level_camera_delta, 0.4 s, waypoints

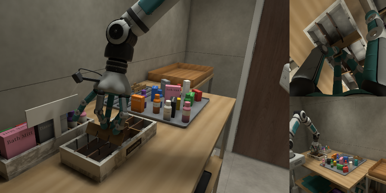R -96 264 514, -14 96 -26, 46 29 84, 2, tips 0 -8 144, 89 -29 145, 6 7 147, -6 7 147, -43 -14 147. Base. Camera 354, 1 32 95, 100 -5 0

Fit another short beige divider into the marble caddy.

R501505503504499498498t500510493i500500500m492492493r508491493l500500500 B500500500
